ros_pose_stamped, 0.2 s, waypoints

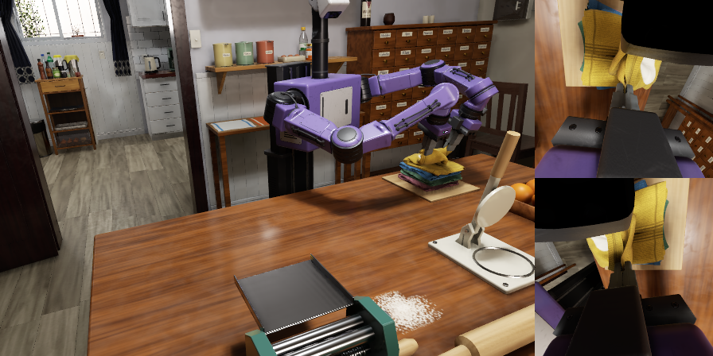R 452 78 140, -26 25 -93, 87 -36 -34, 5. L 490 172 139, -36 1 -93, -87 36 34, 5. Base. Camera 963 -1157 531, -68 64 -35, 70 72 -5
right_pose: {position: {x: 0.4515, y: 0.0776, z: 0.1404}, orientation: {x: -0.823, y: -0.538, z: 0.042, w: 0.178}}
right_gripper: {position: 0.0051}
left_pose: {position: {x: 0.4904, y: 0.1717, z: 0.1391}, orientation: {x: 0.557, y: -0.810, z: -0.107, w: 0.149}}
left_gripper: {position: 0.0046}
base: {forward: 0.0000, left: 0.0000, turn_left: 0.000}

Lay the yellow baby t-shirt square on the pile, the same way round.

right_pose: {position: {x: 0.4565, y: 0.0750, z: 0.1386}, orientation: {x: -0.821, y: -0.537, z: 0.046, w: 0.186}}
right_gripper: {position: 0.0042}
left_pose: {position: {x: 0.4947, y: 0.1699, z: 0.1373}, orientation: {x: 0.556, y: -0.808, z: -0.117, w: 0.155}}
left_gripper: {position: 0.0000}
